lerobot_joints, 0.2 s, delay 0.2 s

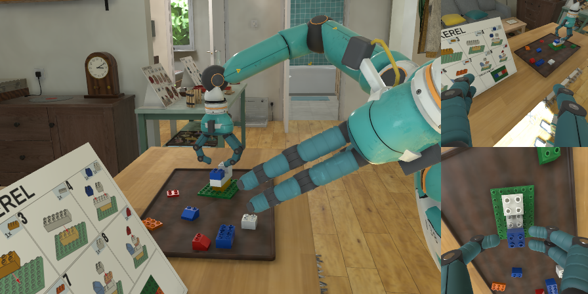R joints 56 116 -53 97 -68 68 35, 393 -562 82, -1 0 -100, -83 56 1, 42, tips 0 -30 129, 12 29 130, -12 28 130. L joints 68 58 -2 139 -95 83 -70, 426 86 281, 42 -70 -58, -86 -51 -2, 126, tips 0 75 145, 12 -74 147, -12 -74 147. Torso joints 396. Base. Camera 590 458 423, -19 -94 -27, -98 20 -3
{"right_j1.pos": 56.2, "right_j2.pos": 115.7, "right_j3.pos": -53.1, "right_j4.pos": 97.0, "right_j5.pos": -68.1, "right_j6.pos": 68.3, "right_j7.pos": 35.0, "right_grip.pos": 33, "right_thumb_x.pos": 0.0, "right_thumb_y.pos": -30.2, "right_thumb_z.pos": 129.1, "right_index_x.pos": 11.5, "right_index_y.pos": 28.6, "right_index_z.pos": 130.5, "right_middle_x.pos": -11.5, "right_middle_y.pos": 28.5, "right_middle_z.pos": 130.4, "left_j1.pos": 67.7, "left_j2.pos": 58.2, "left_j3.pos": -1.8, "left_j4.pos": 138.9, "left_j5.pos": -95.5, "left_j6.pos": 82.7, "left_j7.pos": -70.4, "left_grip.pos": 100, "left_thumb_x.pos": 0.0, "left_thumb_y.pos": 75.1, "left_thumb_z.pos": 145.4, "left_index_x.pos": 11.5, "left_index_y.pos": -74.1, "left_index_z.pos": 146.5, "left_middle_x.pos": -11.5, "left_middle_y.pos": -74.1, "left_middle_z.pos": 146.5, "t1.pos": 396.0, "forward.pos": 0.0, "left.pos": 0.0, "turn_left.pos": 0.0}

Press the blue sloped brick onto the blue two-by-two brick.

{"right_j1.pos": 67.4, "right_j2.pos": 102.2, "right_j3.pos": -51.4, "right_j4.pos": 99.4, "right_j5.pos": -80.1, "right_j6.pos": 78.1, "right_j7.pos": 56.4, "right_grip.pos": 33, "right_thumb_x.pos": 0.0, "right_thumb_y.pos": -30.1, "right_thumb_z.pos": 129.2, "right_index_x.pos": 11.5, "right_index_y.pos": 28.7, "right_index_z.pos": 130.6, "right_middle_x.pos": -11.5, "right_middle_y.pos": 28.6, "right_middle_z.pos": 130.5, "left_j1.pos": 67.6, "left_j2.pos": 58.2, "left_j3.pos": -1.8, "left_j4.pos": 138.9, "left_j5.pos": -95.5, "left_j6.pos": 82.7, "left_j7.pos": -70.5, "left_grip.pos": 100, "left_thumb_x.pos": 0.0, "left_thumb_y.pos": 75.2, "left_thumb_z.pos": 145.4, "left_index_x.pos": 11.5, "left_index_y.pos": -74.1, "left_index_z.pos": 146.5, "left_middle_x.pos": -11.5, "left_middle_y.pos": -74.1, "left_middle_z.pos": 146.5, "t1.pos": 396.2, "forward.pos": 0.0, "left.pos": 0.0, "turn_left.pos": 0.0}
